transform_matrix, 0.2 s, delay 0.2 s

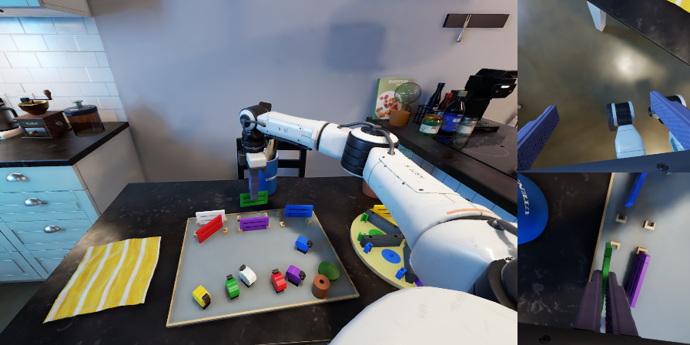R 567 -427 102, 0 1 -100, -87 49 0, 6. L 396 194 200, 0 0 -100, 0 -100 0, 128. Base. Head -42 31. Camera 137 -60 526, 64 -57 -51, -67 -74 0
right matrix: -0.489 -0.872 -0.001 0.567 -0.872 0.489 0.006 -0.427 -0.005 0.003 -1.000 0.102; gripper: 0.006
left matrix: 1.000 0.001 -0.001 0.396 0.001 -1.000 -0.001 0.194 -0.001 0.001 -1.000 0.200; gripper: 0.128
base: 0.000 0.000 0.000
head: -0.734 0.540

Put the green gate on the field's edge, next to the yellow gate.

right matrix: -0.316 -0.949 -0.006 0.497 -0.949 0.315 0.027 -0.473 -0.024 0.014 -1.000 0.120; gripper: 0.000
